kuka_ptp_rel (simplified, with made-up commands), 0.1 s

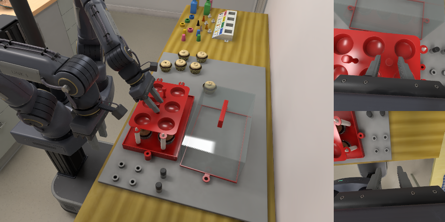R joints -8 1 -10 90 -20 88 -2, 381 -327 262, 0 1 -100, 0 -100 -1, 36. L joints -64 35 -23 101 -40 41 69, 467 -59 163, 57 0 -82, 0 -100 0, 40. Torso joints 510. Base. Camera 665 -670 800, -18 67 -72, 97 26 0

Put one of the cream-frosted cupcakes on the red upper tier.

L: PTP_REL {A1 0.24, A2 -1.09, A3 0.43, A4 -1.04, A5 0.60, A6 1.74, A7 -1.48}
